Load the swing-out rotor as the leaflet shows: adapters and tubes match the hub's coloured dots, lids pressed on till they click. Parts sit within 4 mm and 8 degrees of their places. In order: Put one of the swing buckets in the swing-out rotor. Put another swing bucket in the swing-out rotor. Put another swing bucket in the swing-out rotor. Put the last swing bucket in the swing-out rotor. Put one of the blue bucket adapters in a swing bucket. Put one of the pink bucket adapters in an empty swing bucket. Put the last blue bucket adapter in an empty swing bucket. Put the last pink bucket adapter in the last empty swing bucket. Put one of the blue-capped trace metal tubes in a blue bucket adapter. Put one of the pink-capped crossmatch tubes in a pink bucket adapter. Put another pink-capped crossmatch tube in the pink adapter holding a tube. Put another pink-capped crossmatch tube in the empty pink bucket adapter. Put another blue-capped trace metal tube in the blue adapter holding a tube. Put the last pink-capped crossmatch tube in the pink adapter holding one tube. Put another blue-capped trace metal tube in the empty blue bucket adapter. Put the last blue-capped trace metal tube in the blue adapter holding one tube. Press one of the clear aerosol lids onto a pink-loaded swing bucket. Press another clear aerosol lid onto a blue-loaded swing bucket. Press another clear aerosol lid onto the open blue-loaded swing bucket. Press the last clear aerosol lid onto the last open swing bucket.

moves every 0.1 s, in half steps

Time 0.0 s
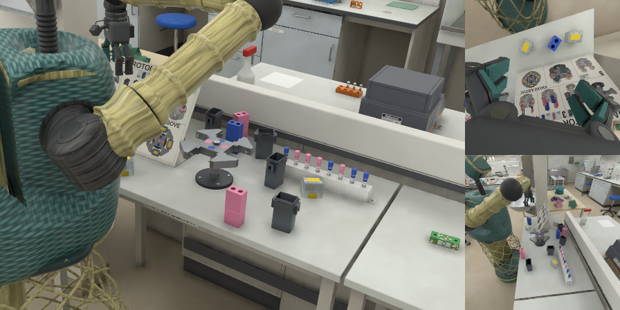C528 R422646650500600499454500589112e518577578

hold
Re493482493
Re480456484
Re470438477
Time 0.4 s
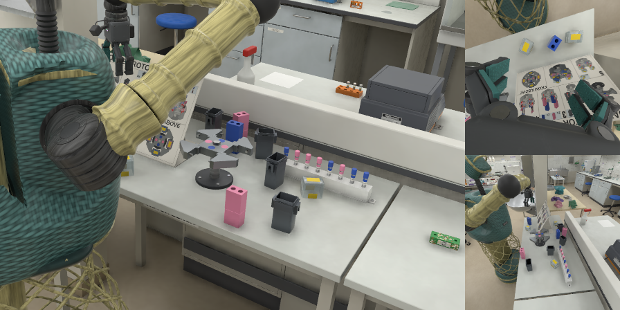C528 R422646650500600499454501589112e516573576

Re465436475
Re464438474
Re461440474
R501498499e458442474
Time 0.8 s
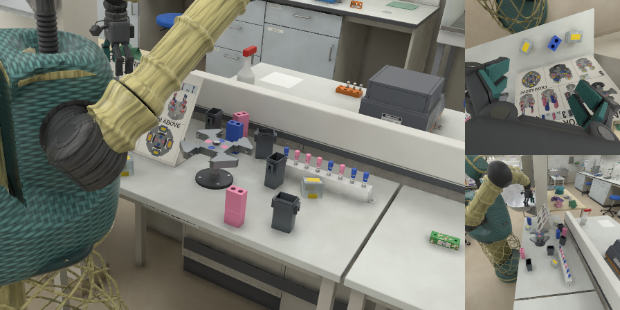C528 R422646650500600499454501589112e508560571

Re457442476
R500498500e454446479
Re453448480
Re450452480
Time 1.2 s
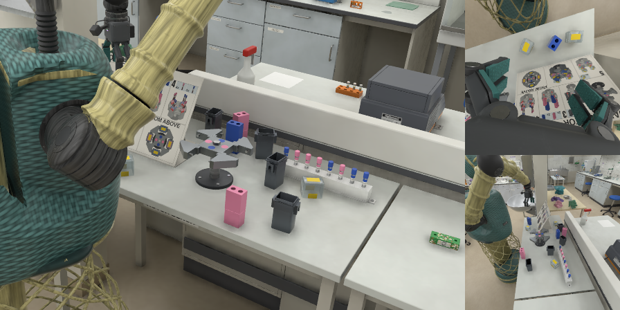C528 R422646650500600499454501589112e498548566

R500498500e449454479
Re447456480
Re453462483
hold
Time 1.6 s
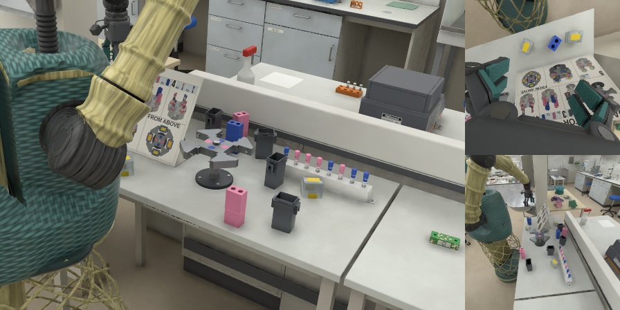C528 R421646650500600499454501589112e488539562

hold
hold
B499500502
B496500511
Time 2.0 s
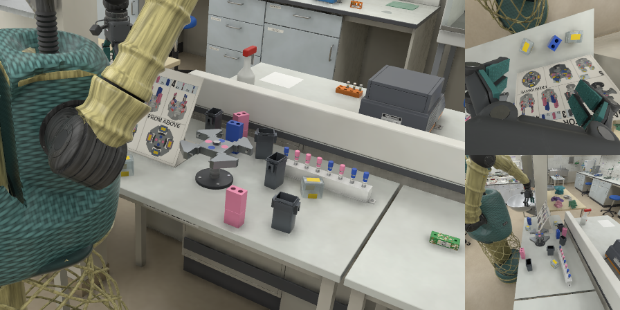C528 R421646650500600499453500588112e487538562

B491500526
B484499543
B479499557
R494498500 B477499564
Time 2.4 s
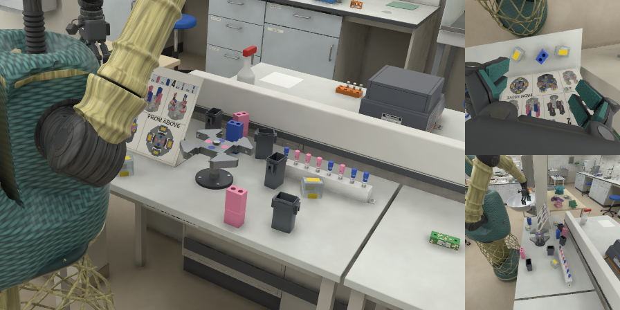C528 R400646649500600499442500581112e479538570

R497498500 B476498567
R500500500 B476499565
B479499555
B484499543
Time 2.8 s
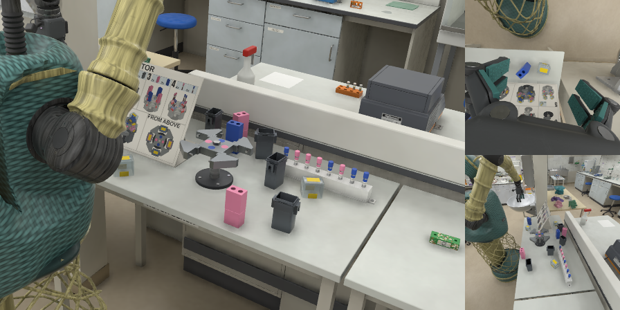C528 R375646645500600499429501571112e464538580

R504500500 B490500528
hold
R505500502
hold
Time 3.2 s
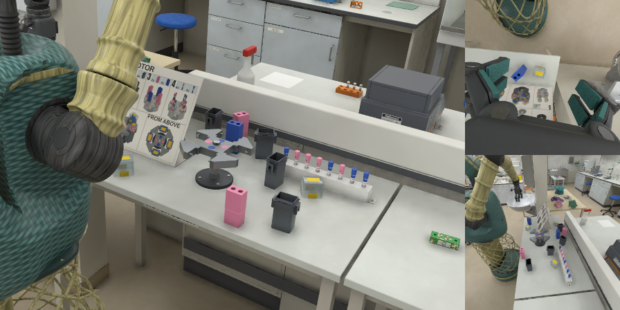C528 R368646643500600499426501567112e460538583

hold
hold
E496498
E476490
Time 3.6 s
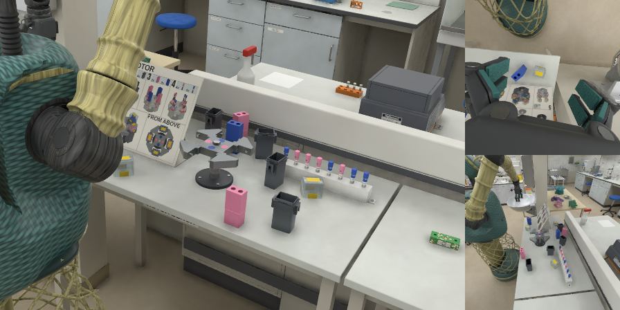C528 R369646643500600499426500567112e461538583

E446477
E414464
E395455
E395455
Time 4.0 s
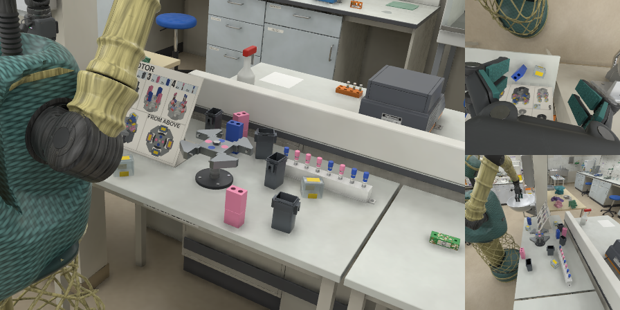C528 R369646643500600499426500567112e461538583

E415464
hold
hold
hold
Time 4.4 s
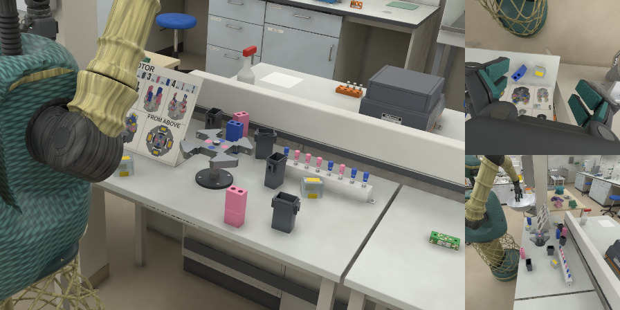C528 R369646643500600499426500567112e461538583

hold
hold
hold
hold
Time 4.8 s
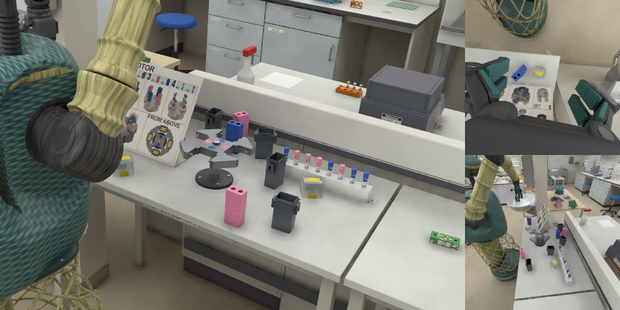C528 R369646643500600499426500567112e461538583

R518500508500498500460
R540502518502498501460
R566504530502496501460e544512495
R582506538500496500474e551516495
